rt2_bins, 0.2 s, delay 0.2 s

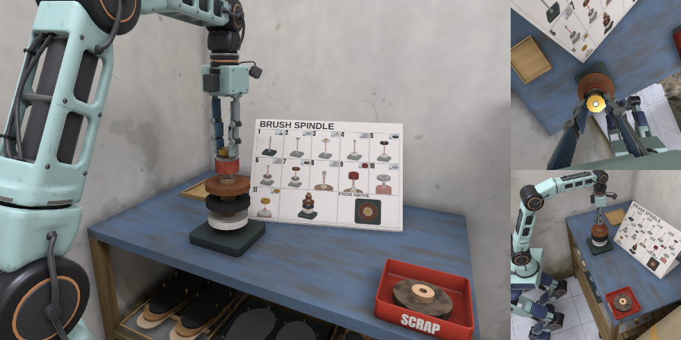R 474 217 244, -1 0 -100, 14 -99 0, 37. Base. Camera 22 -424 443, 61 72 -31, 76 -65 0

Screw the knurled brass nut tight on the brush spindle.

0 128 128 128 128 128 49 198 128 128 128
